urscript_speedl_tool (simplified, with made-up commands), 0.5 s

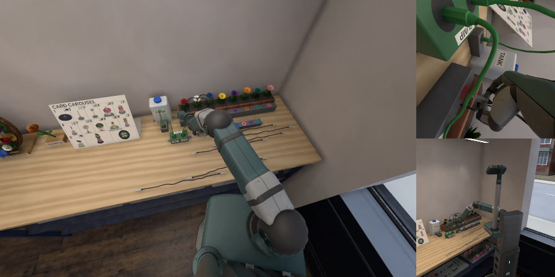R -148 785 719, 19 50 84, -97 -5 25, 2, tips 18 34 106, 19 57 108, 7 45 63. Base. Head 10 57. Camera 893, 0 84 54, 100 0 0

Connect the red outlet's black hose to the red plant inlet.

speedl(in_tool([0.006, 0.000, 0.005, 0.00, 0.01, 0.04]), a=5)
rq_move(255)
set_thumb([0.002, 0.007, -0.003])
set_index([0.001, -0.004, -0.002])
set_middle([0.000, 0.000, 0.000])
set_base([0.000, 0.000, 0.000])
set_head([0.00, 0.00])
